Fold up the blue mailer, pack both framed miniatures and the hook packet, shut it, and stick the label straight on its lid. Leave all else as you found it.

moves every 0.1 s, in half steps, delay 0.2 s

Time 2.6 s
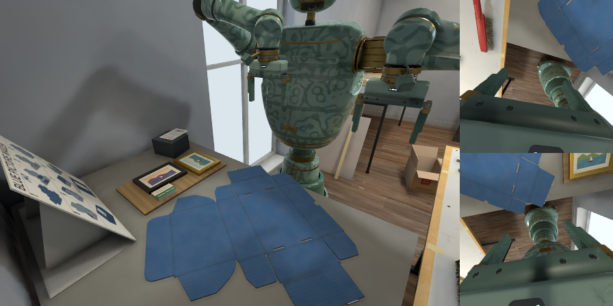C528 R529556431500600500423500564110e481480483 L590563375499600501424499565110e660521381

B489543492
B489543492
B490543493
B490542493
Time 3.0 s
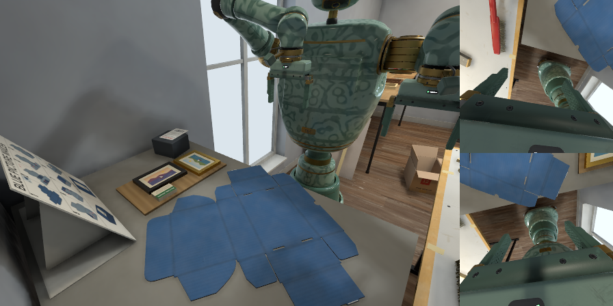C528 R545555424500600500425500566110e497480477 L604563366499600501426499567110e674521371

B490539493
B491536493
B492532494
B494527495
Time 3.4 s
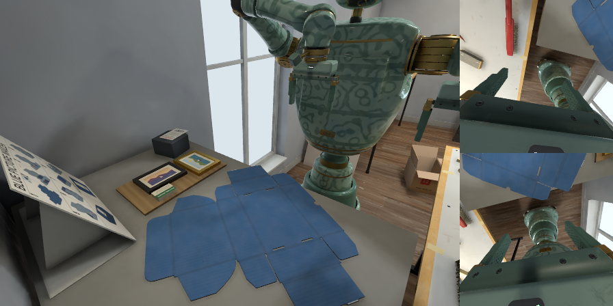C528 R558555417500600500426500567110e513480471 L617563358499600501427499568110e688521361

B495521496
B496514498
B498508499
hold
